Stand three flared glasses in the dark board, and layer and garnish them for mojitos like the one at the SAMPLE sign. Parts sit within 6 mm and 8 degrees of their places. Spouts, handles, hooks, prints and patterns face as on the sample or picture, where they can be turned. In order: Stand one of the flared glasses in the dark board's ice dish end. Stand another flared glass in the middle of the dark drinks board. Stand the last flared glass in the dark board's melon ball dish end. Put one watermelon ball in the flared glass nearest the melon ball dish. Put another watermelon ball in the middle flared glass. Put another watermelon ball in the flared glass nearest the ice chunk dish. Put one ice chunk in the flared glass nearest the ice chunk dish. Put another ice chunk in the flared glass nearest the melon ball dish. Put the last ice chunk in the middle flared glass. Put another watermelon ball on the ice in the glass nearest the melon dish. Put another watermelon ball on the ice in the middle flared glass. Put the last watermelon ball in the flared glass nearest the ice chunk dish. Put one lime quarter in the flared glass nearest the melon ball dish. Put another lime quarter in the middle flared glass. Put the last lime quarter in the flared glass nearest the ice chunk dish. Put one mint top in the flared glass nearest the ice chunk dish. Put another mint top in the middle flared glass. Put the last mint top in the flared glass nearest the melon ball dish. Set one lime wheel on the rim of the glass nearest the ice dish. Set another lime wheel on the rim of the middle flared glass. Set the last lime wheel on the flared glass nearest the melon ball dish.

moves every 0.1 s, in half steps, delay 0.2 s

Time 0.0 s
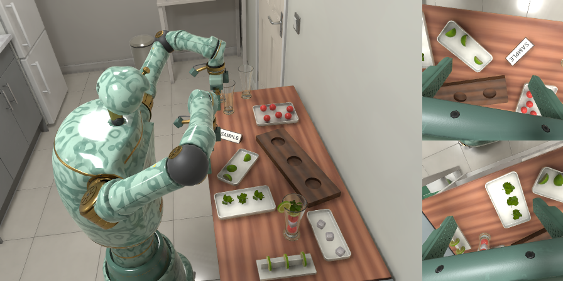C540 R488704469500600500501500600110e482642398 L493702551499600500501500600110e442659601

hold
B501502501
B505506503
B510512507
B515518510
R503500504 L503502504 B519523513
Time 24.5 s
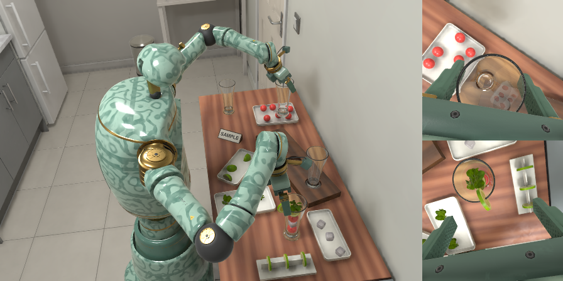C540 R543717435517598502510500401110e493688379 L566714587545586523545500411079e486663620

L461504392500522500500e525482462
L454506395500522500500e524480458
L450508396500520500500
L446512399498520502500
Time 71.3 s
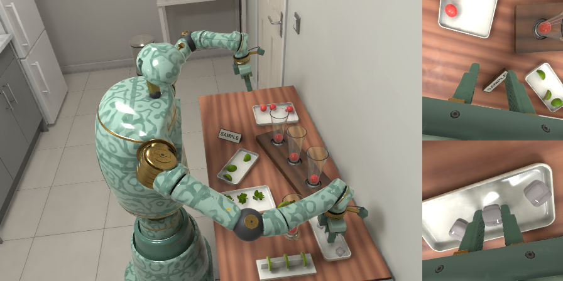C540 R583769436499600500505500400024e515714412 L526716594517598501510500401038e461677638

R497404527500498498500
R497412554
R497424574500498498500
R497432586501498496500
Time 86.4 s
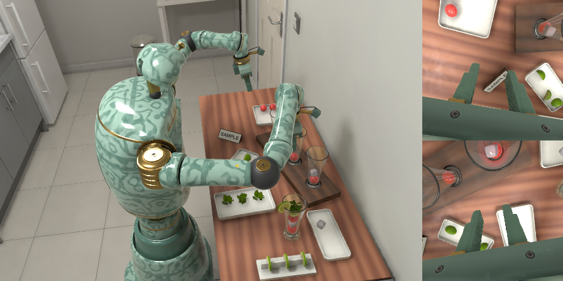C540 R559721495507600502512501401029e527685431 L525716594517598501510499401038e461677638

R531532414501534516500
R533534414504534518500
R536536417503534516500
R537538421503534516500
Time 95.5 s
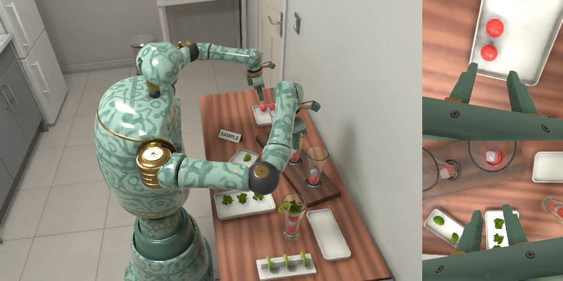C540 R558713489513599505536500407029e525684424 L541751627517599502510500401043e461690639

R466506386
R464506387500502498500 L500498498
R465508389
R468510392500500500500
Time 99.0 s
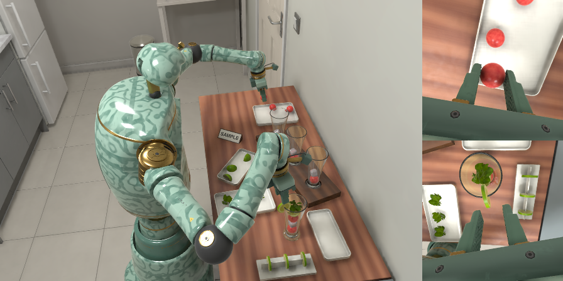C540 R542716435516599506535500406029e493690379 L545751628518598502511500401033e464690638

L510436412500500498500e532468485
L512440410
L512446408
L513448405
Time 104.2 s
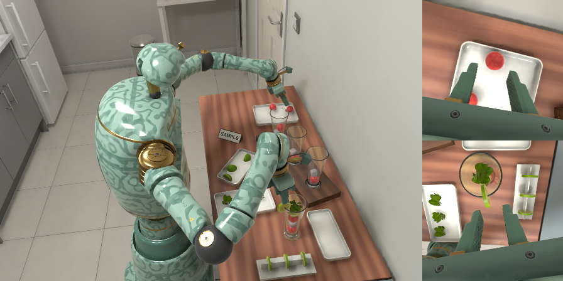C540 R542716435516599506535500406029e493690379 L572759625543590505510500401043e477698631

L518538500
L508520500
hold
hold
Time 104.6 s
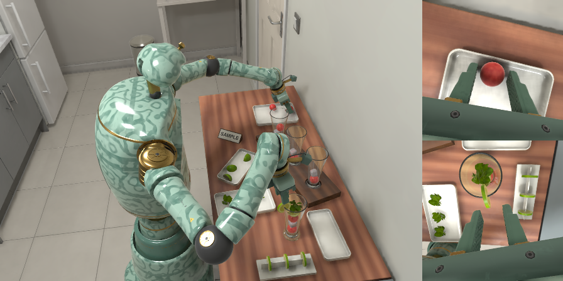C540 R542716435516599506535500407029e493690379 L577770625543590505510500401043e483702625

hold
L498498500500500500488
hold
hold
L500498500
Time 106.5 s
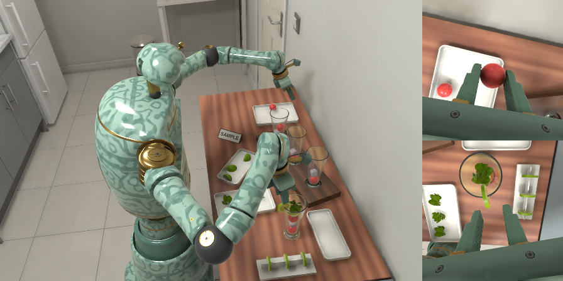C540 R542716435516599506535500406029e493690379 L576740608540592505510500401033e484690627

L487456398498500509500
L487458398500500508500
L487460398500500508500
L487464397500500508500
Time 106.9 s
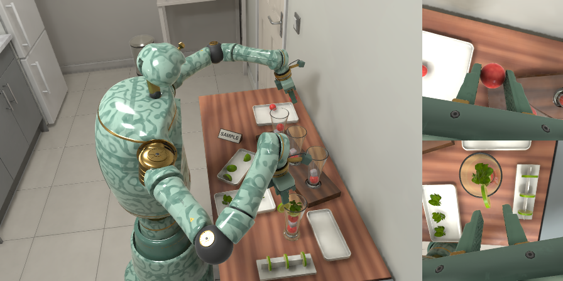C540 R542716435516599506535500406029e493690379 L573730587534594504511500401033e490684621

L487464397498500509500
L487466397498500509500
L487468397500500508500e535462434
L486472395500502508500e534464428
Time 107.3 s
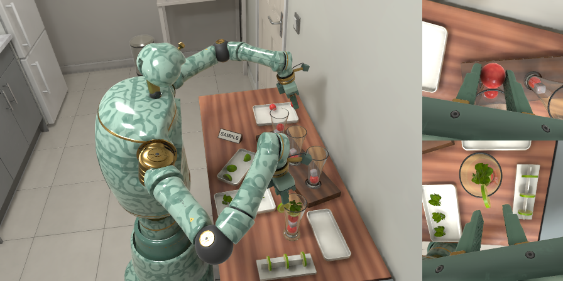C540 R542716435516599506535500406029e493690379 L571723565529596503511500401033e499677611

L486476393498502509500e531470424
L487486397497500507500
L487500407499500506500
L490522433
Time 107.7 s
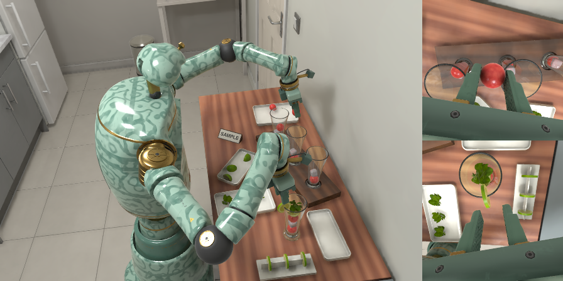C540 R542716435516599506535500406029e493690379 L569717543523597502510500401033e506670596

L494542462
L498552488
L500554498
L500548500
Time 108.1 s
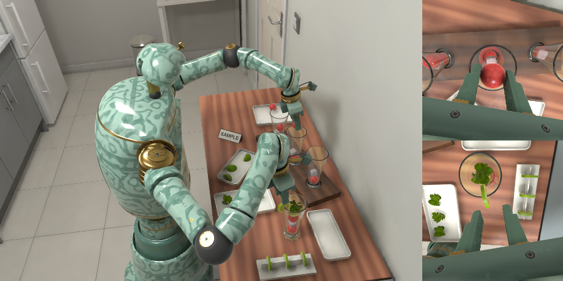C540 R542716435516599506535500407029e493690379 L568723531520598503510501401033e510671585

L500538500
L498520500
L498506500
hold
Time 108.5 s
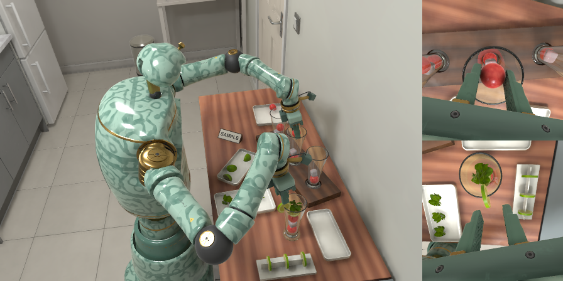C540 R542716435516599506535500406029e493690379 L568733531521598502510500401033e511677586

hold
L498500500500500500505
hold
hold
L500498500
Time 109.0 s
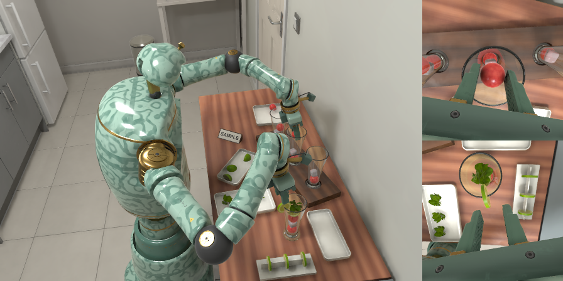C540 R542716435516599506535500406029e493690379 L568733531521598502510500401038e511678586

hold
hold
hold
L498474500
L498450500
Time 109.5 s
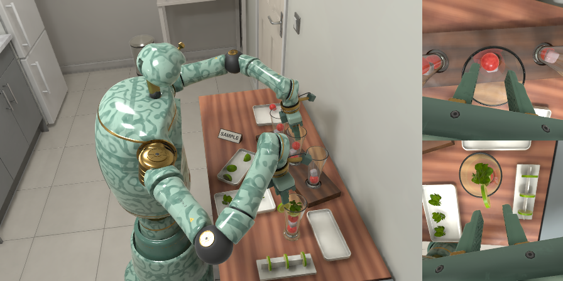C540 R542716435516599506535500406029e493690379 L568733531521598502510500401038e511678586

L499432504500498500500
L497432513500496500500
L492448542500492500500e484466530
L489470576500486500500e476472554
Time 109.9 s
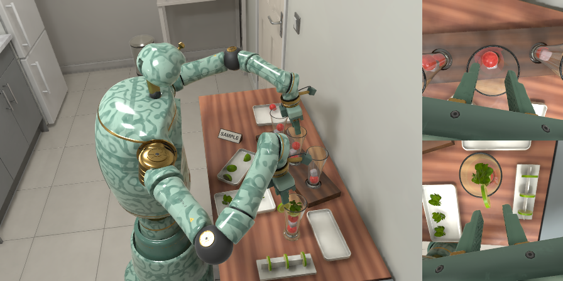C540 R542716435516599506535500406029e493690379 L568725531521598502511500401038e510673586

L488492600498476502500
L488504609498470502500
L488512609500466502500
L486518609500466502500
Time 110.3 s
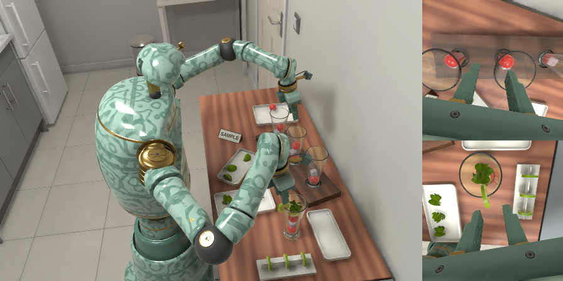C540 R542716435516599506535500407029e493690379 L566717545520598504521500402038e506668595

L486522609500466502500
L486526609500466502500
L487528607500466502500
L487528605500466500500
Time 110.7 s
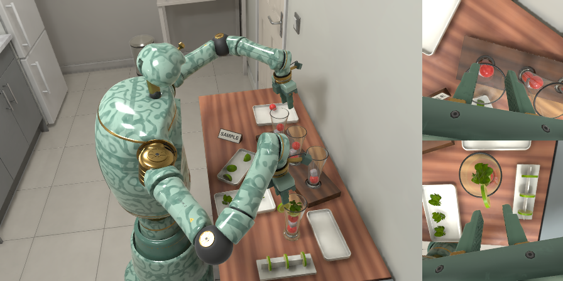C540 R542716435516599506535500406029e493690379 L563721567518598508544500410038e498670610

L487532605500466500500
L485536605500466502500e465514538
L487538605500466502500
L488538600500466500500
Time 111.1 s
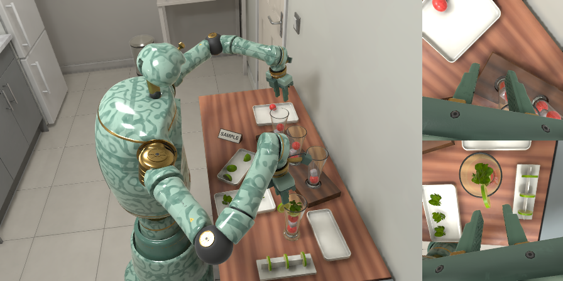C540 R542716435516599506535500407029e493690379 L560727590515598512565500424038e490674620

L488546599500466500500
L489550594500468500500
L490558588500470500500
L491564575498474500500
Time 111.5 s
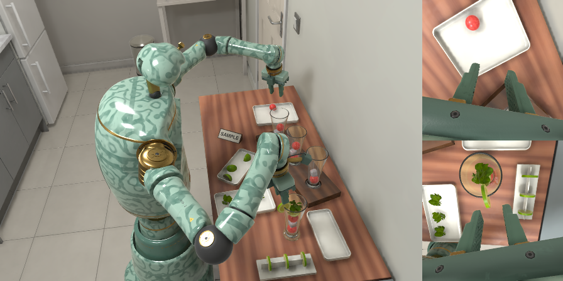C540 R542716435516599506535500406029e493690379 L557736611510598515582500442038e483678627

L494560552500484500500
L498546529502492500500
L500524510
hold
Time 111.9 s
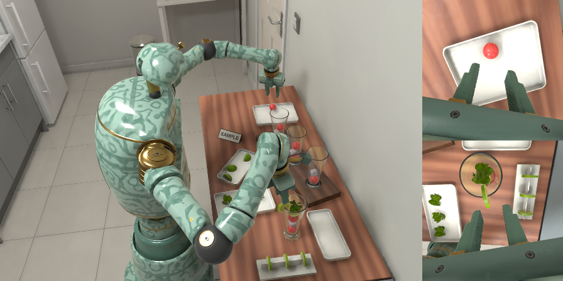C540 R542716435516599506535500406029e493690379 L555749627507599515591500458038e481684629

L500500498
hold
L500502500500500500505
L500520502
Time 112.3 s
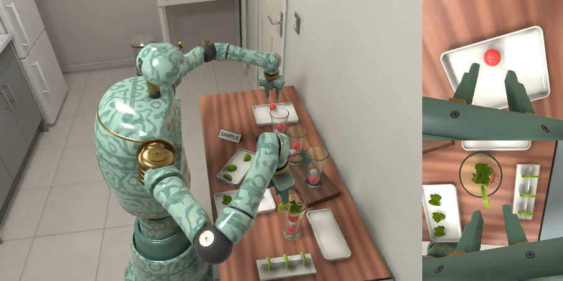C540 R542716435516599506535500406029e493690379 L555753628507598516591500459038e481686629

L501542504e504514497
L502560508e507522494
L504566509e510526490
L504558507
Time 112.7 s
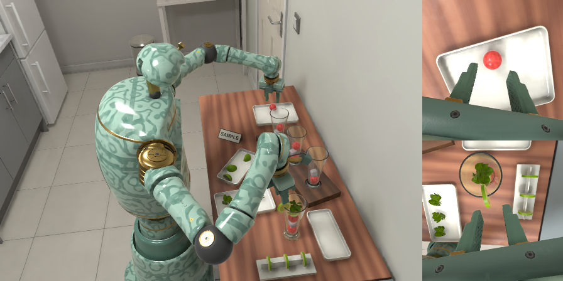C540 R542716435516599506535500407029e493690379 L555759629507598516591501459043e481688628

L501542506
L499522504
L500506502500500498500
hold
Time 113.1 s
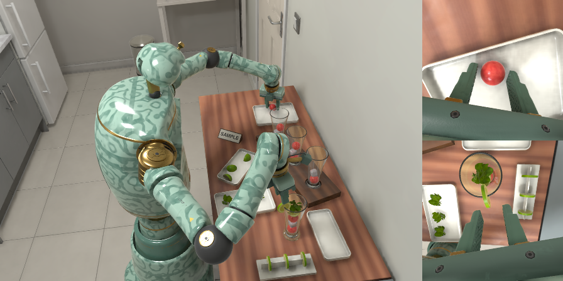C540 R542716435516599506535500406029e493690379 L556770631506598516591501459043e484693626

hold
L498498500500500500488
hold
hold
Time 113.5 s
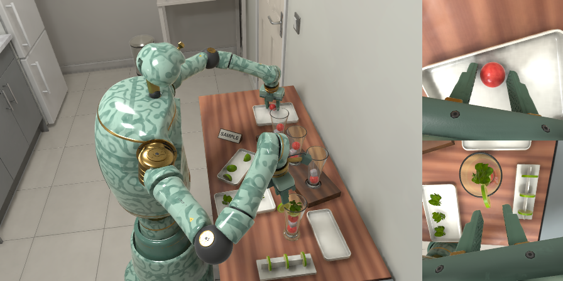C540 R542716435516599506535500406029e493690379 L556770631507598516591500459042e483693626

L500498498
L500498498500500500497
hold
hold
L500474500
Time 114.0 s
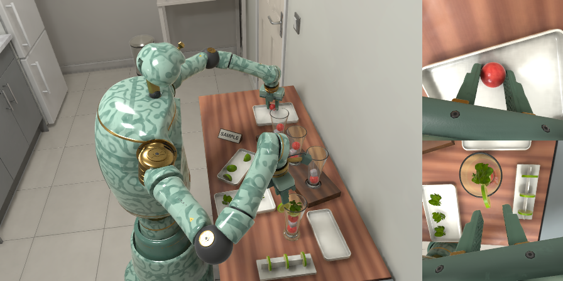C540 R542716435516599506535500406029e493690379 L556770630507598516591500459033e483693626

L500446500
L500418500
L499404494500502500500
L503400473502508500500
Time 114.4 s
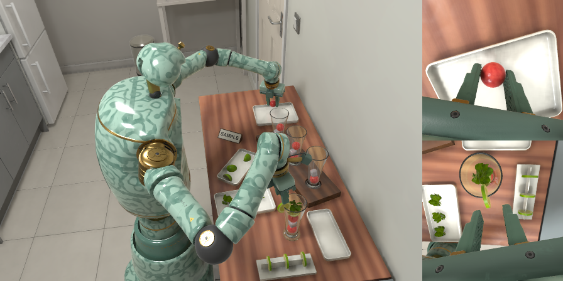C540 R542716435516599506535500406029e493690379 L556763630507598516591500459033e483691627

L508408449504516499500e505454495
L514420428506526499500
L515432415505532497500
L516442407505536497500
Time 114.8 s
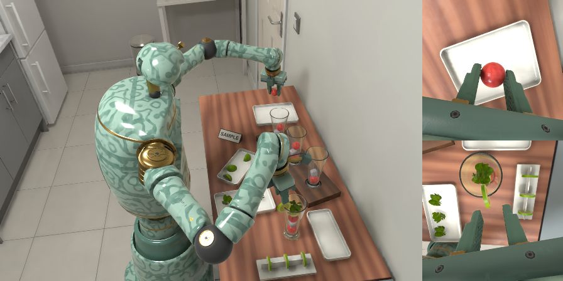C540 R542716435516599506535500406029e493690379 L558743623510598517588500452033e481682628

L517448405505536495500
L518452400505538495500
L518456398507538494500
L518460398505538493500e534478465
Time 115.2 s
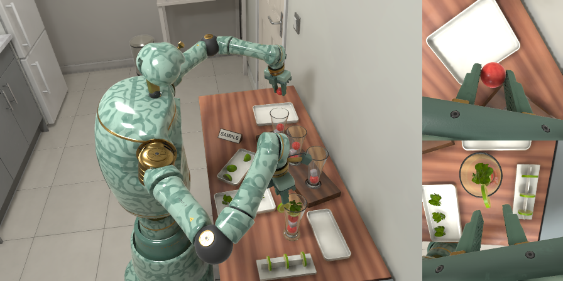C540 R542716435516599506535500406029e493690379 L562731604517597518572500431033e485677624

L519462396505536493500e529476463
L519464396503536493500
L519466394503538493500
L517470394502538491500
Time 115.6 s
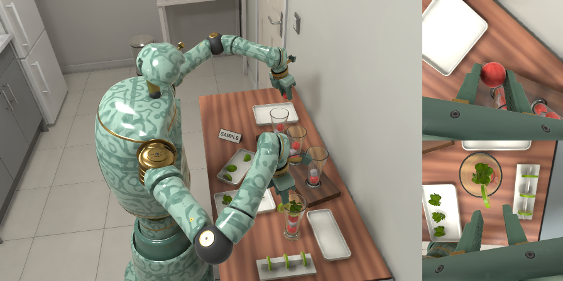C540 R542716435516599506535500407029e493690379 L566723582526595516551500414033e492672617

L519470392502538491500
L519472392502536491500
L519476392502536491500
L518478390500538492500
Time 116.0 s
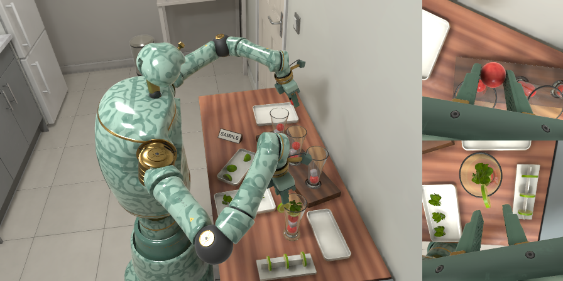C540 R542716435516599506535500406029e493690379 L571716560535593510525500403033e499670607

L518478390498538492500e527498441
L516482389498538490500
L518484388498538490500
L518490388498536490500
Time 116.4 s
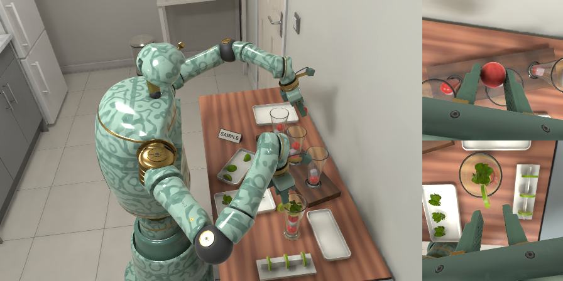C540 R542716435516599506535500406029e493690379 L575712537541591499498500400033e506670595

L518496388498536490500
L516508390498534492500
L515524397496530493500
L512548422497520495500
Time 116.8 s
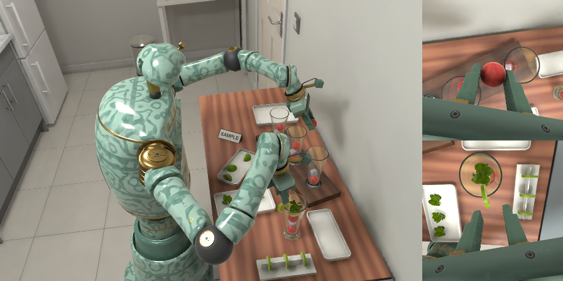C540 R542716435516599506535500406029e493690379 L579711513545588487472500404033e512672580

L506568452499512496500e506538468
L504570481
L501562496
L500550502498500498500
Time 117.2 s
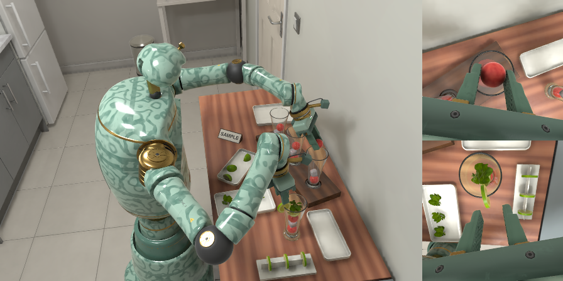C540 R542716435516599506535500407029e493690379 L581722498545587480459501409033e514679568

L500540502
L498522502
L498506500
hold
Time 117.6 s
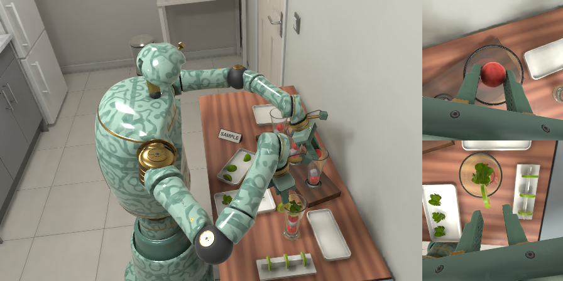C540 R542716435516599506535500407029e493690379 L582732498546587479459500409033e514686568

hold
L498500500500500500504
hold
hold
hold
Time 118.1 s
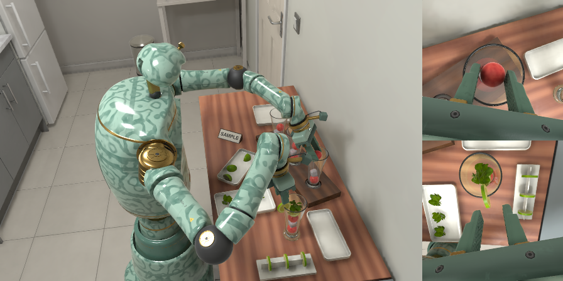C540 R542716435516599506535500406029e493690379 L582732498546587479459500409037e514686568

L500498500
L500492500
L498470500
L496448501
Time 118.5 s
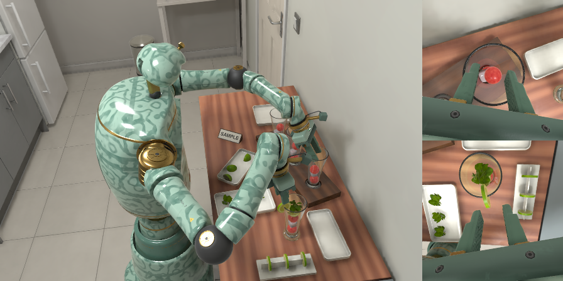C540 R542716435516599506535500406029e493690379 L582732498546587479459500409037e514686568

L492436502
L479440508502498502500
L451462518504492507500
L423490530505488513500e492464542
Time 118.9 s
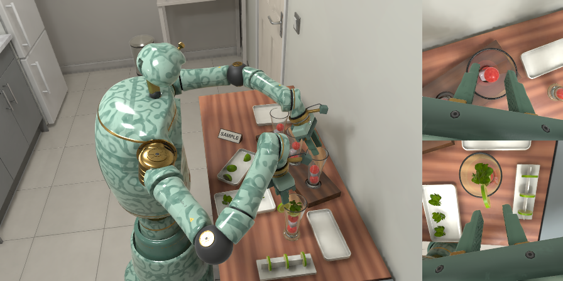C540 R542716435516599506535500406029e493690379 L581723499546587479459500409037e514682569

L402514539506484517500
L396528540508482519500
L394538538508480521500
L394544538507480523500
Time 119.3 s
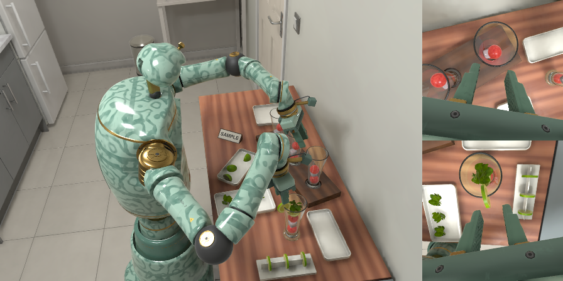C540 R542716435516599506535500407029e493690379 L567720504541590485466500406037e513675577

L394546540505480524500
L396548540505480524500
L395550538505480524500
L397552536503480524500
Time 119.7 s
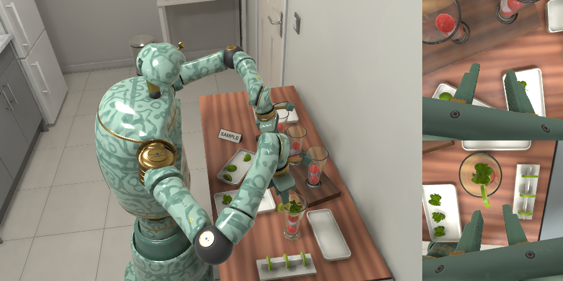C540 R542716435516599506535500407029e493690379 L545728511529596494480500402037e510671584

L397554536503480524500
L399556535503480524500
L405560534501482522500
L414560530500484520500
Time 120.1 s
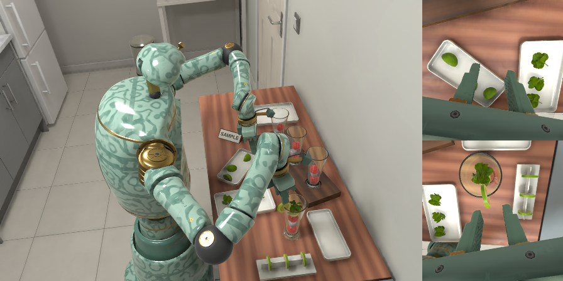C540 R542716435516599506535500407029e493690379 L524738519514599499494500400037e509672590

L435554522501490514500
L460542512500494508500
L481524506
hold
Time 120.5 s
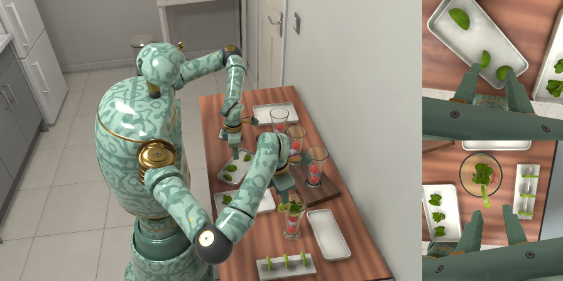C540 R542716435516599506535500406029e493690379 L507750524501600500505500400037e508677594

hold
L498502500500500500495
L496520503500502500500
L495542505500504500500
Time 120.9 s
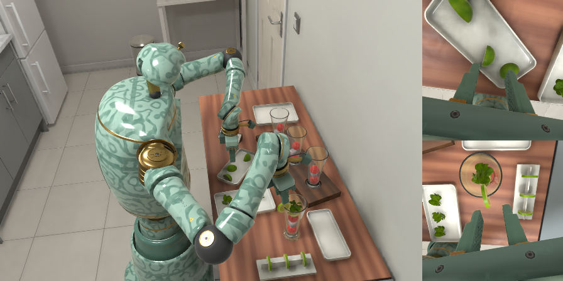C540 R542716435516599506535500406029e493690379 L504753525500600500506500400037e508680595

L495562505500506500500
L497570505
L496560503
L498540500
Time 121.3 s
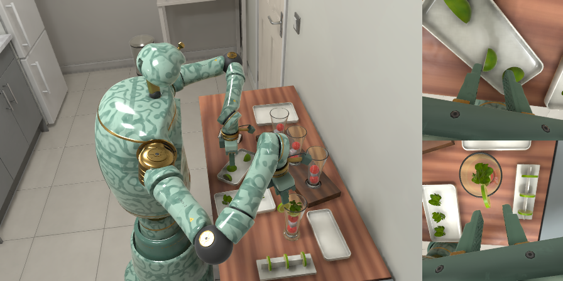C540 R542716435516599506535500407029e493690379 L504761526499600500504500400032e508686595

L500520500
L500506500
hold
hold
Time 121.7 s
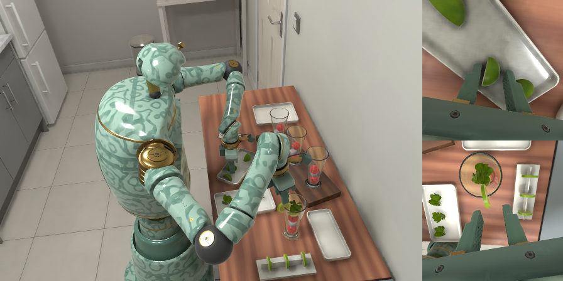C540 R542716435516599506535500407029e493690379 L503771526499600500503500400032e508693595

L498500500500502500487
hold
hold
hold
hold
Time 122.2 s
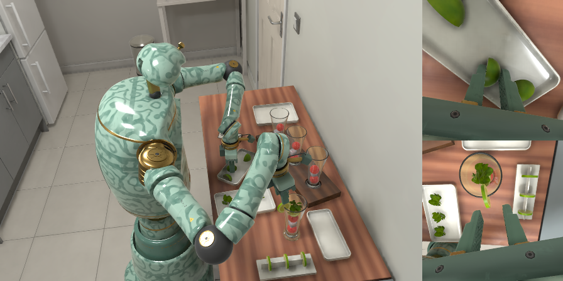C540 R542716435516599506535500406029e493690379 L503771526500600500502500400020e508693595

hold
L500474500
L500444500
L500418500
L505406503502498500500
L524402518502498498500
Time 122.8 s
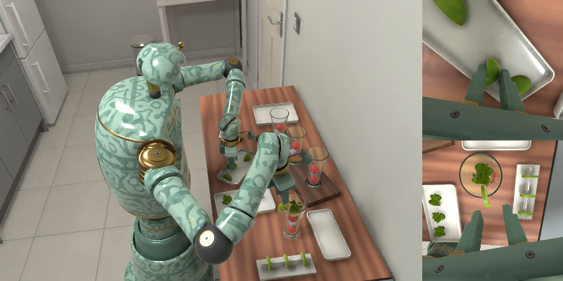C540 R542716435516599506535500407029e493690379 L503766526500600500502500400020e508689595

L546408533501498496500
L560420545499496496500
L569428549499496496500
L576434552501496496500
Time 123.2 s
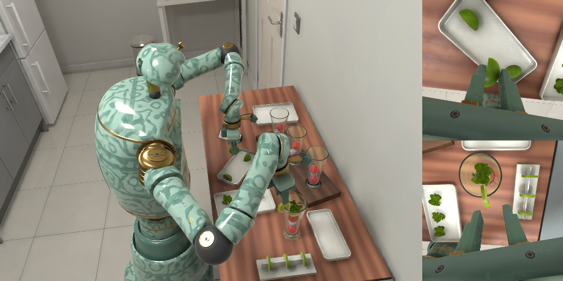C540 R542716435516599506535500407029e493690379 L508746530502600500503500400020e505674600

L579438555501496496500
L581442557501496496500
L582444559501496496500
L582448559501496494500
